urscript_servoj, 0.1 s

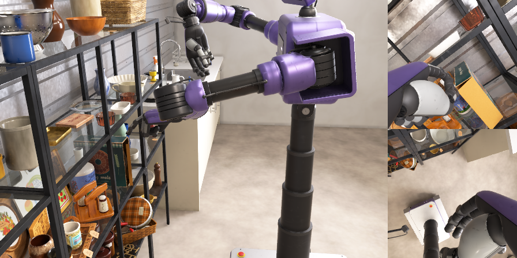R joints 106 55 -89 114 -56 99 -56, 499 -251 578, -51 64 -57, 16 -58 -80, 39, tips 26 49 217, 42 115 219, 11 115 219, -17 70 116, -38 68 104. L joints 81 18 -108 112 14 -92 110, 749 24 264, 39 3 -92, -92 -6 -39, 0, tips 57 -136 165, 50 -192 212, 9 -70 112, -17 -66 103, -39 -66 96. Torso joints 651. Camera 266 1652 983, 14 -92 -36, -99 -15 -2
servoj([1.8525, 0.9640, -1.5556, 1.9899, -0.9714, 1.7264, -0.9716]) # right
rq_move(195) # right
set_thumb([0.026, 0.049, 0.217]) # right
set_index([0.042, 0.115, 0.219]) # right
set_middle([0.011, 0.115, 0.219]) # right
set_ring([-0.017, 0.070, 0.116]) # right
set_little([-0.038, 0.068, 0.104]) # right
servoj([1.4085, 0.3134, -1.8898, 1.9507, 0.2481, -1.6041, 1.9119]) # left
rq_move(255) # left
set_thumb([0.057, -0.136, 0.165]) # left
set_index([0.050, -0.192, 0.212]) # left
set_middle([0.009, -0.070, 0.112]) # left
set_ring([-0.017, -0.066, 0.103]) # left
set_little([-0.039, -0.066, 0.096]) # left
set_torso([0.651])

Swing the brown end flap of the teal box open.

servoj([1.8347, 0.9579, -1.5717, 1.9715, -0.9287, 1.7269, -0.9047]) # right
set_thumb([0.026, 0.048, 0.217]) # right
set_little([-0.037, 0.069, 0.105]) # right
servoj([1.3926, 0.3126, -1.8950, 1.9189, 0.2326, -1.5774, 1.9096]) # left
set_index([0.050, -0.193, 0.212]) # left
set_middle([0.009, -0.070, 0.113]) # left
set_little([-0.038, -0.065, 0.096]) # left
